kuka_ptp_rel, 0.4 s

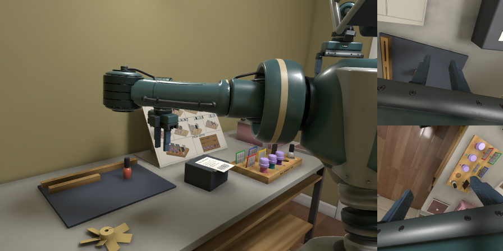R joints 132 22 -101 88 -51 98 -115, 411 -69 379, 0 0 -100, 0 100 0, 110. L joints 77 96 -80 107 -90 86 -29, 337 506 120, 1 0 -100, -63 -77 -1, 36. Torso joints 362. Base. Camera -521 349 414, 97 8 -24, 9 -99 5

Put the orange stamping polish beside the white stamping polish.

L: PTP_REL {A1 4.01, A2 6.43, A3 -5.72, A4 -10.94, A5 1.16, A6 -1.53, A7 -17.48}
